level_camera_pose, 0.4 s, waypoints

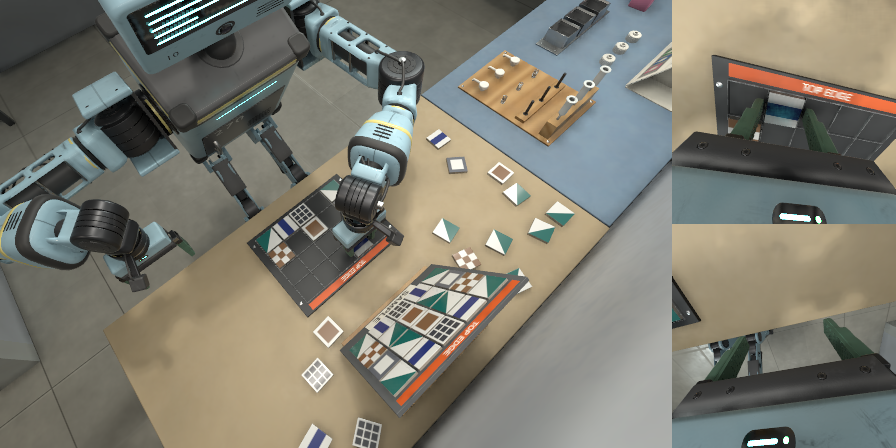R -417 685 236, 0 100 0, -76 0 -65, 105. L 8 743 306, 1 100 -1, -75 0 -66, 56. Base. Camera 774, -6 90 43, 100 7 0
R396671309500600500424500435105 L502686326501600499425500434056 B500500500

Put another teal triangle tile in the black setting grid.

L514680328501600499428500431062
